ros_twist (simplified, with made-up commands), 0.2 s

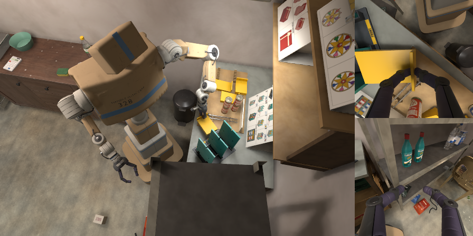R 334 -250 990, 85 11 -52, 17 -98 6, 40, tips 0 -29 146, 0 28 147. L 237 380 917, 17 -2 -99, -97 15 -17, 0, tips 0 7 145, 0 -9 146. Base. Camera 695 -161 2306, -36 25 -90, 59 80 -1

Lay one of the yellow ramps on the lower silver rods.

right_twist: {linear: {x: 0.000, y: 0.000, z: 0.000}, angular: {x: 0.00, y: 0.00, z: 0.00}}
right_gripper: {position: 0.040}
right_thumb: {thumb_x: 0.000, thumb_y: 0.000, thumb_z: 0.000}
right_index: {index_x: 0.000, index_y: 0.000, index_z: 0.000}
left_twist: {linear: {x: 0.037, y: -0.001, z: -0.002}, angular: {x: -0.01, y: -0.04, z: 0.00}}
left_gripper: {position: 0.000}
left_thumb: {thumb_x: 0.000, thumb_y: 0.000, thumb_z: 0.000}
left_index: {index_x: 0.000, index_y: 0.000, index_z: 0.000}
cmd_vel: {linear: {x: 0.000, y: 0.000}, angular: {z: 0.00}}
